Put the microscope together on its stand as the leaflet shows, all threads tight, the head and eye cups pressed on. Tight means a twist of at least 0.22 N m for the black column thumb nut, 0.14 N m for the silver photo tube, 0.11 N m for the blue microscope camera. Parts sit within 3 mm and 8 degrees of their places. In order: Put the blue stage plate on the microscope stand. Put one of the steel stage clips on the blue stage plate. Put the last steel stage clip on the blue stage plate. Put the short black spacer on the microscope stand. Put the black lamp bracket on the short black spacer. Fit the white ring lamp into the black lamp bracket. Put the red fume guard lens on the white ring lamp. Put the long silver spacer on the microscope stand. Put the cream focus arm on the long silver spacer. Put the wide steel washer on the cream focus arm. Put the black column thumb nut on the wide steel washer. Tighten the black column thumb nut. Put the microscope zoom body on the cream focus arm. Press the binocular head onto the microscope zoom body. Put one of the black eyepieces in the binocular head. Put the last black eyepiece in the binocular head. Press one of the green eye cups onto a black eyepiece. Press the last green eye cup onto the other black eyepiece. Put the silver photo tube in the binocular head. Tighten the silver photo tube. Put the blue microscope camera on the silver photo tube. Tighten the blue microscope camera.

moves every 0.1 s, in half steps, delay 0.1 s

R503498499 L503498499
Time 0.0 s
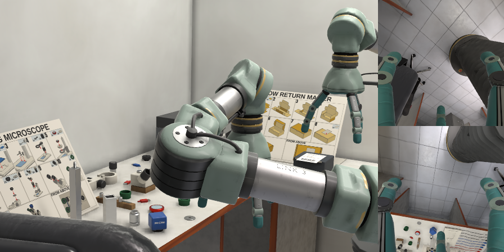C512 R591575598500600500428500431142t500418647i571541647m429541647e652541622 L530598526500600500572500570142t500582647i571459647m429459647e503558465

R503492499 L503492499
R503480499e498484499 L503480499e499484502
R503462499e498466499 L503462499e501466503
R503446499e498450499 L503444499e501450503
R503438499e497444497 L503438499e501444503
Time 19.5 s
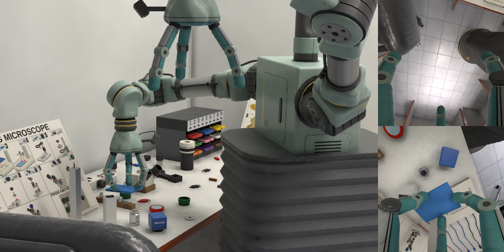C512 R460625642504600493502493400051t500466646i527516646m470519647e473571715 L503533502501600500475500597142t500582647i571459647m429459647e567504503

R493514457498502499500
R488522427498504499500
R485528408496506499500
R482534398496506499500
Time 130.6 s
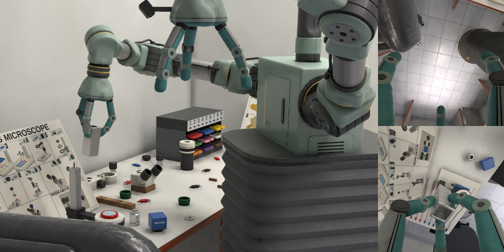C512 R435586640487599498579509439028t500481645i521510646m479511646e471544705 L506533499501600500474500596142t500582647i571459647m429459647e570504501

R479482449502482507500
R487504467500486504500
R493510484
R498506495499496502500
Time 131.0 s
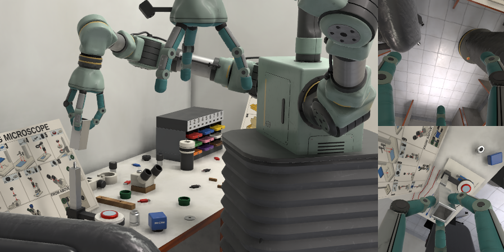C512 R431581630483599497586513450028t500481645i521510646m479511646e469540695 L506533499501600500474500596142t500582647i571459647m429459647e570504501

hold
hold
hold
hold
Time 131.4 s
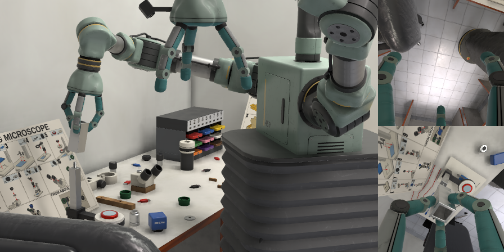C512 R430582629483598497586513452028t500481645i521510646m479511646e469540694 L506533499501600500474500596142t500582647i571459647m429459647e570504501

hold
R502498505
Rt500507497i482495492
hold
R502496505
hold
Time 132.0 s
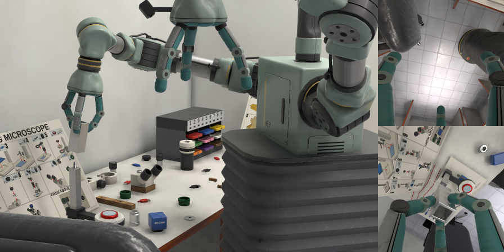C512 R430582629483598497586513452028t500481645i521510646m478511646e469541694 L506533499501600500474500596142t500582647i571459647m429459647e570504501

hold
hold
R503518503
R504538506499500502500
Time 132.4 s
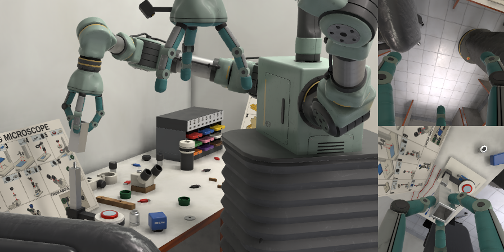C512 R430582629483598497586513452028t500481645i521510646m478511646e469541694 L506533499501600500474500596142t500582647i571459647m429459647e570504501

R504550506i481495492m519494492
R503542503
R504532501
R503524503m519494491
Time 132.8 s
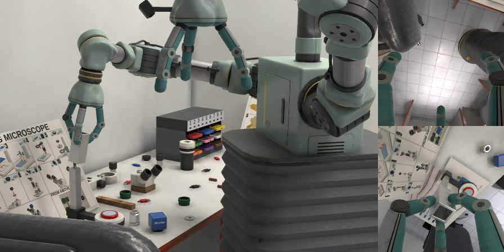C512 R431591630482598496586514451028t500481645i521511646m478511646e468546696 L506533499501600500474500596142t500582647i571459647m429459647e570504501

R500516504
R499510504
R497504503
R494502500i481495491
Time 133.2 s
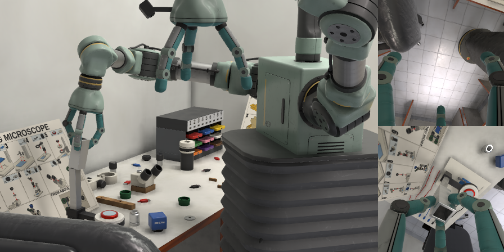C512 R430594630482598496586514452028t500481645i521511646m479511646e468548696 L506533499501600500474500596142t500582647i571459647m429459647e570504501

R490502498501502498500
R488502497500502494500m519495491
R488500497503500486500
R489498500505500481500
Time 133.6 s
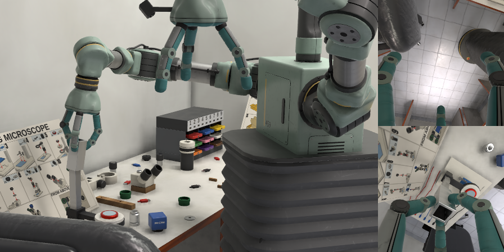C512 R429595629485599497586512451028t500482645i521511646m478511646e468548695 L506533499501600500474500596142t500582647i571459647m429459647e570504501

R489498500506500479500
R492500499505500481500
R496504500
R501508503502500494500
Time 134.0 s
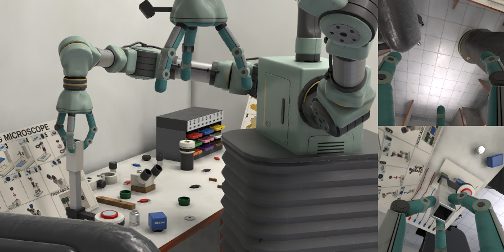C512 R427595629497600500587503451028t500482645i521511646m479511646e467546688 L506533499501600500474500596142t500582647i571459647m429459647e570504501

Rm520494491
Rt500506497
hold
hold
R503518503
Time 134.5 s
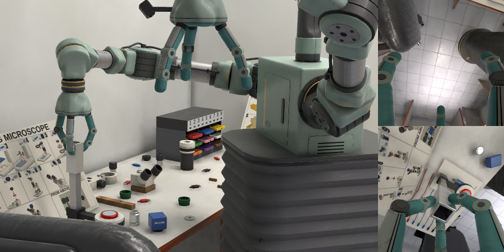C512 R427596629498600501587502451028t500482644i521511646m479511646e467547687 L506533499501600500474500596142t500582647i571459647m429459647e570504501

R503540503m519494492
R503562503t500506498
R502570505
R504574506
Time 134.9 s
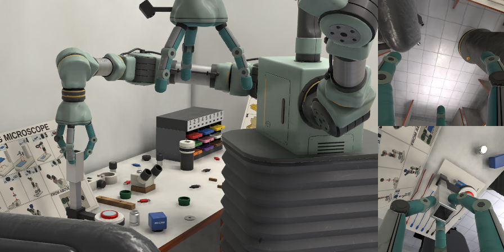C512 R427604629498600501587502451028t500482645i521511646m478511646e466551687 L506533499501600500473500596142t500582647i571459647m429459647e570504501

R504574506
R504562506
R504550506m520495491
R502536505
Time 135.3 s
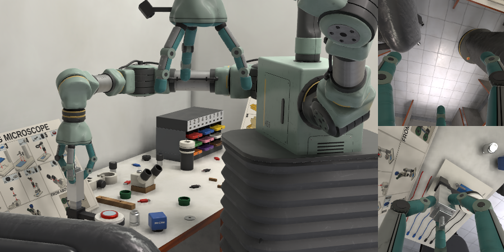C512 R427616629498600501587502451028t500482645i520511645m478511646e466559688 L506533499501600500474500596142t500582647i571459647m429459647e570504501

R502530505e499528491
Re499520491
R503508503
hold
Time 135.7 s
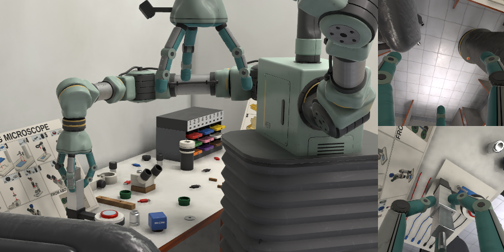C512 R427621629498600501587502451028t500482645i520511645m478511646e466563688 L506533499501600500474500596142t500582647i571459647m429459647e570504501

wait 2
Rt500503499i490497497m511497497
R502500505t500501500i499500500m501500500
Rt500498500i501501500m499501500
R502498505t500497500i502502500m498501500
R502476505t500496500i503502500m498502500
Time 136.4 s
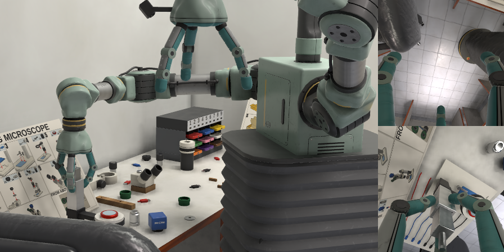C512 R427621629498600501587502451031t500480645i521511646m476512646e466563688 L506533499501600500474500596142t500582647i571459647m429459647e570504501

R502446505t500500499i500500499m501500500
R504410506500496500500t500490501i507504501m494505500
R513392511500494500500t500481502i514509501m485511500
R531388531500488500500t500473501i522513501m478515499
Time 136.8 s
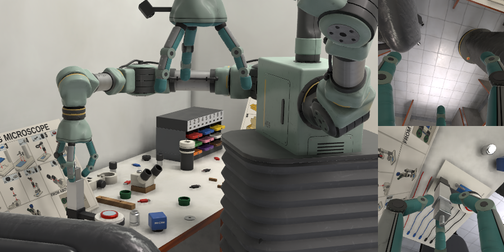C512 R427612630499600501588502452042t500474645i525514646m472515647e466559688 L506533499501600500474500596142t500582647i571459647m429459647e570504501

R549400556500484500500t500473501i522514501m479513500
R565432586499480497500t500482500i515509500m488507500
R569462604499480497500
R563494617499480497500
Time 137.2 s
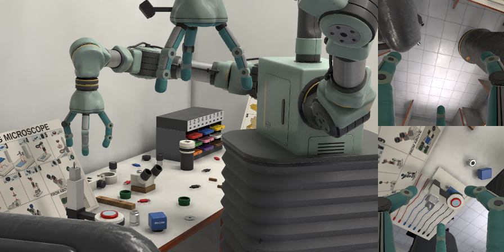C512 R435596640498600501592502461096t500444647i548528647m451528647e469547699 L506533499501600500474500596142t500582647i571459647m429459647e570504501

R553512622501480498500
R538528627501478498500t500499500
R523536627501478498500
R512542629501480498500
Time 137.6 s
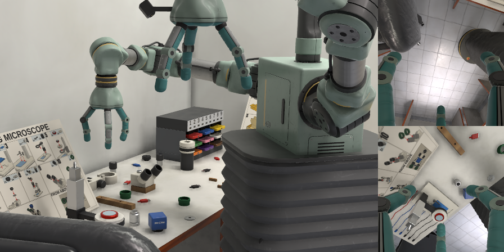C512 R444598662499600500596501474098t500443647i549528647m451529647e477548721 L506533499501600500474500596142t500582647i571459647m429459647e570504501

R503546628501480498500
R495546627501480498500
R488548624500480500500
R480550623500480500500
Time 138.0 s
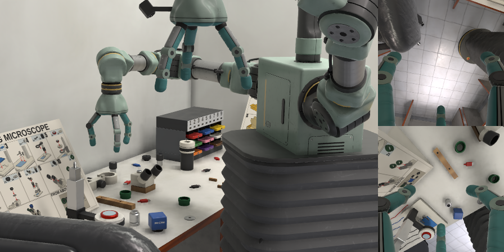C512 R444607685500600500599500486098t500443647i549528647m451529647e487552737 L506533499501600500474500596142t500582647i571459647m429459647e570504501

R474554621500480500500
R466556620502482501500
R462558618502486501500
R456558616502490501500
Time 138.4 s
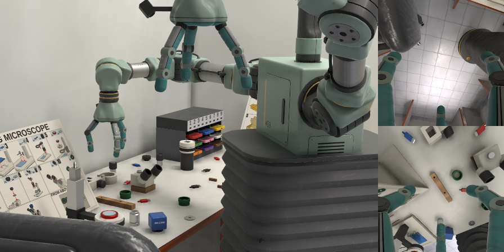C512 R438617706500600500600500498098t500442647i549528647m451529647e496556746 L506533499501600500474500596142t500582647i571459647m429459647e570504501

R452556612
R447556606
R448556600
R451554586
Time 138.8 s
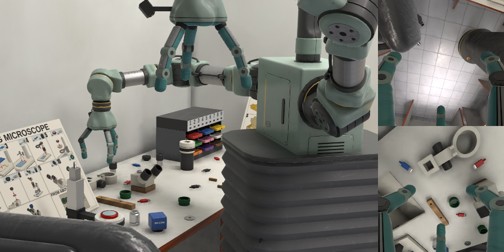C512 R429628726500600500600500501098t500442647i549528647m451529647e497560747 L506533499501600500474500596142t500582647i571459647m429459647e570504501

R458548574
R468542554
R478536541
R487524521
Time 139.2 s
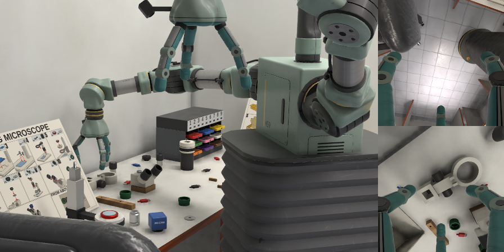C512 R421637739500600500600500501098t500442647i549529647m451529647e492564742 L506533499501600500474500596142t500582647i571459647m429459647e570504501

hold
hold
hold
hold
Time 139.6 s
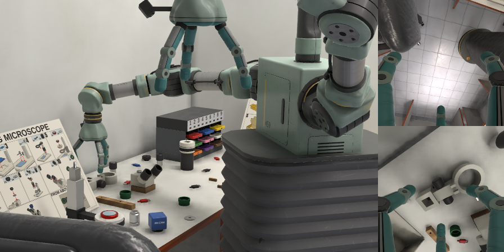C512 R420640741500600501600500501098t500442647i549529647m451529647e490566739 L506533499501600500474500596142t500582647i571459647m429459647e570504501

hold
hold
R501494496
hold
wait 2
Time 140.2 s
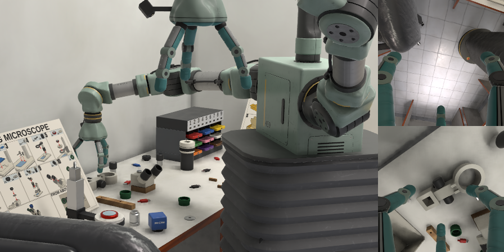C512 R420639741500600501600500501098t500442647i549529647m451529647e490566739 L506533499501600500474500596142t500582647i571459647m429459647e570504501

R507524498500502500500
R510550497
R509566499
R506560500
R504548500
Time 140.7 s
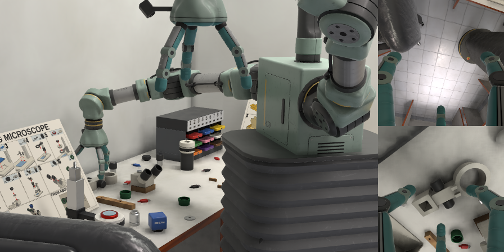C512 R421646741500600501600500500098t500442647i549529647m451529647e489570739 L506533499501600500474500596142t500582647i571459647m429459647e570504501

R504534500t500505500i497498500m503498500
R503518499t500512500i490494500m510494500
Ri490494500m510494500
Rt500508500i490494500m510494500
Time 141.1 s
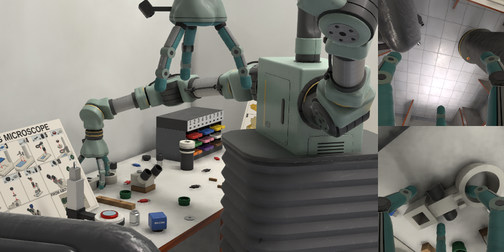C512 R421654741500600501600500500091t500447647i546527647m454527647e489574737 L506533499501600500474500596142t500582647i571459647m429459647e570504501

R501496496t500510500i502501500m510494500
Rt500501499i497498499m503499499
Rt500505499i490494498m508496498
Rt500510497i479488495m514492495
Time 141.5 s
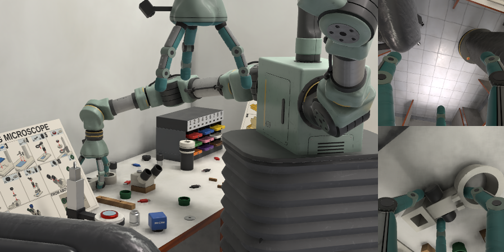C512 R421654741500600501600500500072t500459647i543525647m465520647e489574737 L506533499501600500474500596142t500582647i571459647m429459647e570504501

Rt500512497i479488495m515491495
Rt500513497i477487494m517491495
Rm514495496
Rt500517496i472484492m519493494
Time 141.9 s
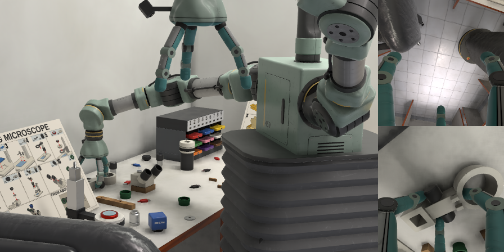C512 R421654740500600501600500500060t500463645i539523646m471513644e489574737 L506533499501600500474500596142t500582647i571459647m429459647e570504501

R504496501
Ri471484491
Rt500514496i472483491
Rm519495494
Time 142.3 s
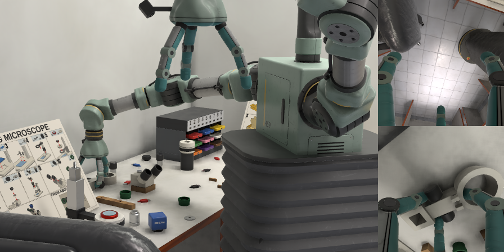C512 R421654740500600501600500500057t500466645i539523646m472511644e489574737 L506533499501600500474500596142t500582647i571459647m429459647e570504501

hold
R503492499
R503486499
R503478499
R503470499
R503474497
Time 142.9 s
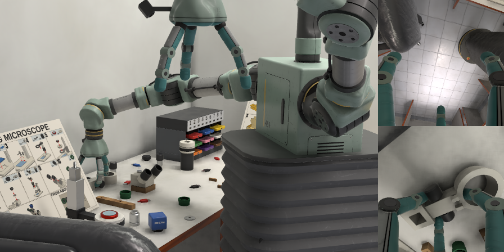C512 R421653741500600501600500500057t500466645i539523646m472511644e489573737 L506533500501600500474500596142t500582647i571459647m429459647e570504501

Rm519496493
R503488499
hold
hold
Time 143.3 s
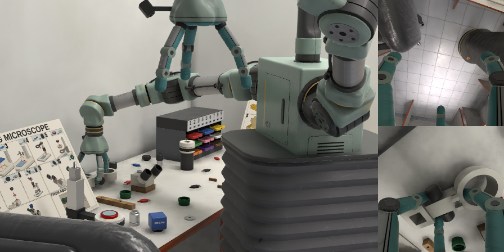C512 R421651740500600501600500500057t500467645i539523646m472511644e489572738 L506533500501600500474500596142t500582647i571459647m429459647e570504501

R505470493500506500500i473482491m520497493
R510444487499514502500
R522416470499524504500
R537404450499530504500
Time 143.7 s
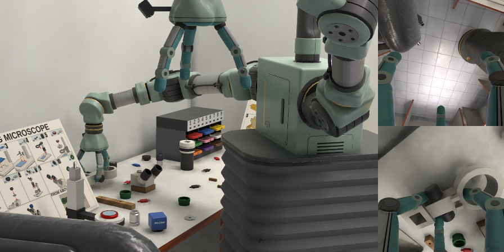C512 R421647740500600501600500497057t500467645i539523646m472511644e490570739 L506533500501600500474500596142t500582647i571459647m429459647e570504501

R549402431499536504500
R554408418499538504500
R556418408497538503500
R556424402497538503500
